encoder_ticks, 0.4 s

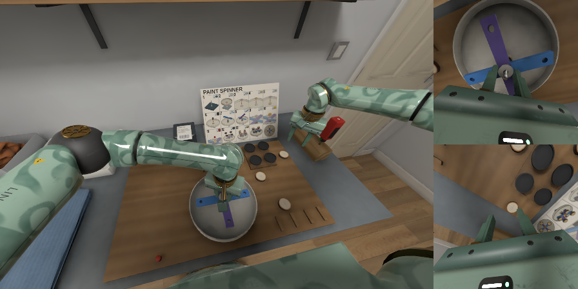R joints 100 64 -110 88 -113 90 -139, 477 -432 170, -1 0 -100, 70 71 -1, 48. L joints 86 -3 -106 95 107 -90 97, 332 -83 110, 0 0 -100, 51 86 0, 33. Torso joints 387. Base. Head -12 47. Camera 128 -17 603, 67 -14 -73, -20 -98 0
3187,2781,797,3045,757,3072,463,48,3030,2013,847,3131,3261,1021,3151,33,387,0,0,2048,1915,2584

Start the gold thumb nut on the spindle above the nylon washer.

3180,2770,799,3056,755,3066,476,48,3048,2015,854,3143,3280,1014,3158,46,387,0,0,2048,1915,2584
